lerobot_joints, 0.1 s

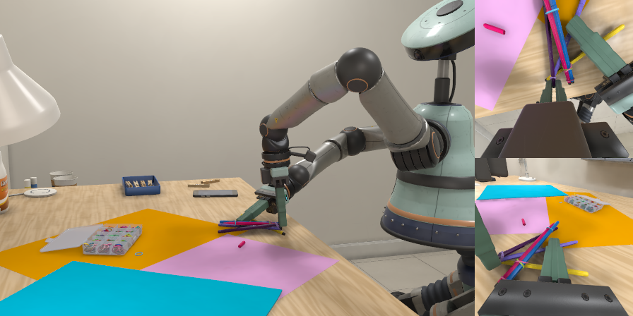R joints 81 -20 -105 60 -134 9 45, 430 365 21, 24 90 -35, 96 -26 -2, 0. L joints -15 131 1 119 127 -62 57, 329 347 32, -9 -6 -99, 56 -83 -1, 7. Torso joints 130. Camera -229 1531 417, 49 -85 -17, -87 -50 0
{"right_j1.pos": 81.4, "right_j2.pos": -20.3, "right_j3.pos": -104.7, "right_j4.pos": 60.1, "right_j5.pos": -133.7, "right_j6.pos": 9.0, "right_j7.pos": 45.4, "right_grip.pos": 0, "left_j1.pos": -14.9, "left_j2.pos": 130.9, "left_j3.pos": 1.1, "left_j4.pos": 119.0, "left_j5.pos": 126.6, "left_j6.pos": -62.2, "left_j7.pos": 57.4, "left_grip.pos": 8, "t1.pos": 130.0}

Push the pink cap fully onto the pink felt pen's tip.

{"right_j1.pos": 81.6, "right_j2.pos": -20.4, "right_j3.pos": -105.0, "right_j4.pos": 60.0, "right_j5.pos": -133.4, "right_j6.pos": 9.1, "right_j7.pos": 45.5, "right_grip.pos": 0, "left_j1.pos": -15.9, "left_j2.pos": 131.1, "left_j3.pos": 2.0, "left_j4.pos": 117.8, "left_j5.pos": 126.9, "left_j6.pos": -62.5, "left_j7.pos": 57.0, "left_grip.pos": 0, "t1.pos": 130.0}
